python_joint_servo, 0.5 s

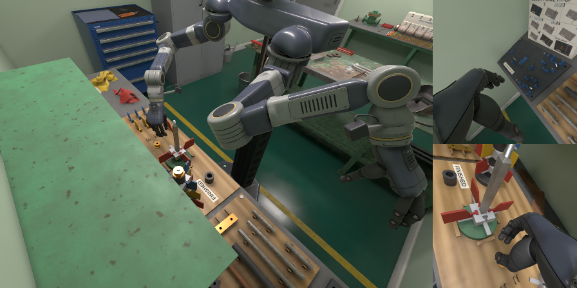R joints 50 62 -103 100 67 -52 3, 416 -68 128, -18 1 -98, 60 79 -10, 23, tips 15 28 124, 24 66 126, 7 66 125, -10 40 65, -21 38 59. L joints 28 86 57 105 -71 -93 -35, 179 620 423, 0 0 -100, 2 -100 0, 96, tips 15 12 123, 21 -106 124, 4 -106 125, -13 -107 122, -28 -104 102. Torso joints 731. Base. Camera 584 617 791, -38 -56 -74, -86 50 7
right.servo_j([0.866, 1.079, -1.790, 1.748, 1.166, -0.915, 0.049])
right.gripper.move(0.023)
right.move_thumb(0.015, 0.028, 0.124)
right.move_index(0.024, 0.066, 0.126)
right.move_middle(0.007, 0.066, 0.125)
right.move_ring(-0.010, 0.040, 0.065)
right.move_little(-0.021, 0.038, 0.059)
left.servo_j([0.485, 1.506, 1.001, 1.833, -1.248, -1.624, -0.603])
left.gripper.move(0.096)
left.move_thumb(0.015, 0.012, 0.123)
left.move_index(0.021, -0.106, 0.124)
left.move_middle(0.004, -0.106, 0.125)
left.move_ring(-0.013, -0.107, 0.122)
left.move_little(-0.028, -0.104, 0.102)
torso.move(0.731)
base.move(0.000, 0.000, 0.000)

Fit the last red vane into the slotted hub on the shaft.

right.servo_j([1.429, 0.936, -2.093, 2.018, 0.584, -0.907, 0.526])
right.move_thumb(0.015, 0.029, 0.125)
right.move_index(0.024, 0.066, 0.125)
right.move_ring(-0.010, 0.040, 0.066)
right.move_little(-0.021, 0.039, 0.060)
left.servo_j([0.484, 1.505, 1.000, 1.833, -1.248, -1.623, -0.602])
